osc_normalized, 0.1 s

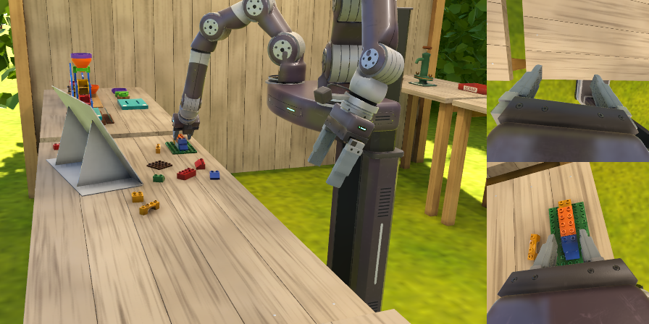R 329 -546 61, 1 -70 -72, -100 0 0, 44. L 262 495 244, 37 -13 -92, -10 -99 10, 94. Base. Camera 723 1342 543, -31 -90 -29, -95 32 3

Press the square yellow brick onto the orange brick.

[0.038, 0.083, 0.067, 0.000, -0.001, 0.061, 0.06, 0.000, 0.000, 0.000, 0.000, 0.000, 0.000, -1.00, 0.000, 0.000, 0.000]
